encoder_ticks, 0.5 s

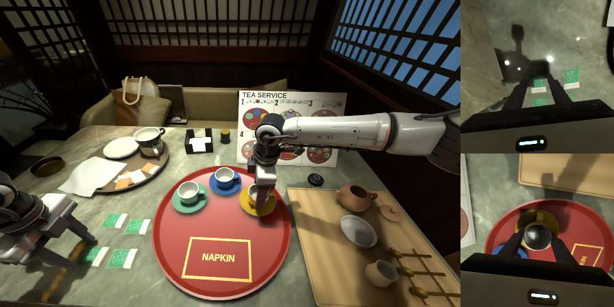R joints 93 26 -105 92 -88 76 -21, 479 -101 44, 0 0 -100, -100 7 0, 68. L joints 99 89 -113 125 -98 78 -58, 324 392 34, 1 0 -100, 100 -7 1, 55. Torso joints 287. Base. Camera 154 -2 514, 75 -1 -66, -2 -100 0
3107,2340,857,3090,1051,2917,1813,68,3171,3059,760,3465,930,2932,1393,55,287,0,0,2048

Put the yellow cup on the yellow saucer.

3104,2340,856,3089,1049,2914,1813,82,3171,3059,760,3465,930,2932,1393,55,287,0,0,2048
